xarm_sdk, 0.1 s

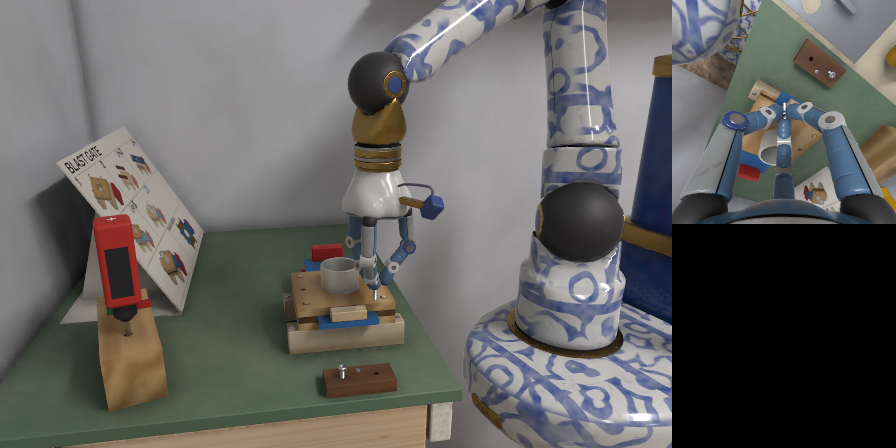R 339 -72 964, 0 1 -100, 98 -21 0, 6, tips 0 -10 146, 10 6 147, -10 6 146. Base. Camera 639 493 1248, -37 -87 -31, -92 40 -1
arm.set_servo_cartesian([339.1, -72.4, 963.6, 179.9, -0.3, 77.9])
arm.set_gripper_position(36)
arm.move_thumb(0.0, -10.1, 146.4)
arm.move_index(9.7, 5.6, 146.5)
arm.move_middle(-10.1, 6.0, 146.3)
base.move(0.0, 0.0, 0.0)

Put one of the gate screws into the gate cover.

arm.set_servo_cartesian([323.3, -103.1, 978.4, 179.8, 0.1, 77.4])
arm.set_gripper_position(0)
arm.move_thumb(0.0, -5.1, 143.7)
arm.move_index(2.0, 2.2, 142.6)
arm.move_middle(-3.3, 2.4, 142.5)
